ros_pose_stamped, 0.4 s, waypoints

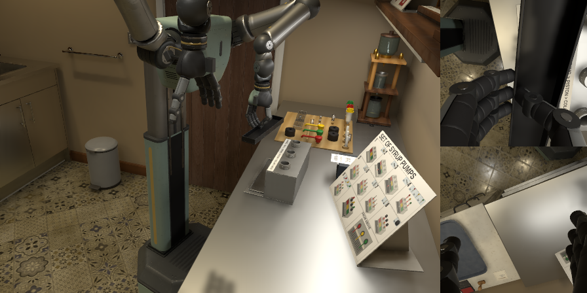R 449 -500 1319, 0 0 -100, 0 100 0, 126, tips 0 -75 145, 23 74 147, 0 74 147, -23 74 147. L 352 35 1077, -1 0 -100, 100 4 -1, 0, tips 0 9 144, 23 -7 146, 0 -7 146, -23 -7 146. Base. Camera 966 -1146 1626, -50 74 -44, 82 57 3
right_pose: {position: {x: 0.4490, y: -0.5004, z: 1.3192}, orientation: {x: 0.000, y: -1.000, z: -0.001, w: 0.001}}
right_gripper: {position: 0.1261}
right_thumb: {thumb_x: 0.0000, thumb_y: -0.0753, thumb_z: 0.1451}
right_index: {index_x: 0.0230, index_y: 0.0736, index_z: 0.1467}
right_middle: {middle_x: 0.0000, middle_y: 0.0736, middle_z: 0.1467}
right_ring: {ring_x: -0.0230, ring_y: 0.0736, ring_z: 0.1467}
left_pose: {position: {x: 0.3521, y: 0.0347, z: 1.0768}, orientation: {x: -0.692, y: -0.722, z: 0.002, w: 0.004}}
left_gripper: {position: 0.0000}
left_thumb: {thumb_x: 0.0000, thumb_y: 0.0089, thumb_z: 0.1440}
left_index: {index_x: 0.0230, index_y: -0.0065, index_z: 0.1459}
left_middle: {middle_x: 0.0000, middle_y: -0.0065, middle_z: 0.1459}
left_ring: {ring_x: -0.0230, ring_y: -0.0065, ring_z: 0.1459}
base: {forward: 0.0000, left: 0.0000, turn_left: 0.000}

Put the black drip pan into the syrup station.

right_pose: {position: {x: 0.4492, y: -0.4998, z: 1.3193}, orientation: {x: 0.000, y: -1.000, z: -0.001, w: 0.000}}
left_pose: {position: {x: 0.3602, y: 0.0128, z: 0.9372}, orientation: {x: -0.637, y: -0.771, z: 0.005, w: 0.002}}
left_thumb: {thumb_x: 0.0000, thumb_y: -0.0079, thumb_z: 0.1349}
left_index: {index_x: 0.0230, index_y: 0.0018, index_z: 0.1420}
left_middle: {middle_x: 0.0000, middle_y: 0.0018, middle_z: 0.1420}
left_ring: {ring_x: -0.0230, ring_y: 0.0018, ring_z: 0.1420}
